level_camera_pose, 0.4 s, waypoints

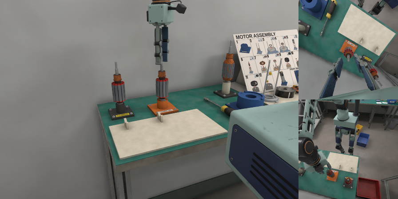R 42 152 779, 0 100 1, -43 0 -90, 44. Base. Camera 362, -1 38 92, 100 4 0
R511538445500600501457500410044 B500500500

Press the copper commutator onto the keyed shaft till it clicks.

R525527437500600500457500410044
